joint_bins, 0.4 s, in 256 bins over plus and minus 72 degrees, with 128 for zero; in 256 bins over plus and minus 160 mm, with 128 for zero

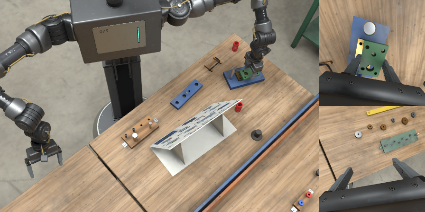R joints 108 52 -117 112 -67 -18 -57, 559 -391 272, 40 -11 -91, 35 -90 26, 110. L joints 69 104 -117 102 -43 -5 3, 161 662 84, 0 1 -100, 99 13 0, 58. Torso joints 906. Base. Camera 1122 -52 1679, -47 11 -88, 21 98 1

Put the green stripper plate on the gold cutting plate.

128 128 128 128 128 128 128 255 126 130 123 132 135 125 126 110 128 128 128 128
